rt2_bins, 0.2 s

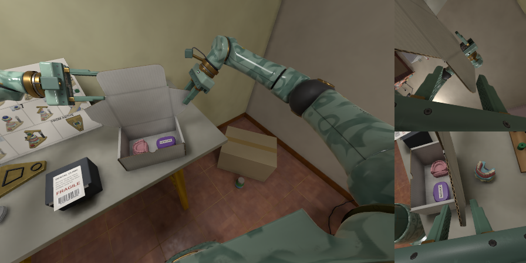R 599 -131 174, 2 67 -75, 100 -3 -1, 34. L 609 131 271, -4 -98 -20, 60 -19 78, 59. Base. Camera 141 -25 519, 62 -21 -76, -32 -95 0

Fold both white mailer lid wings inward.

0 128 129 127 128 129 128 255 127 114 128 127 100 123 118 128 128 128
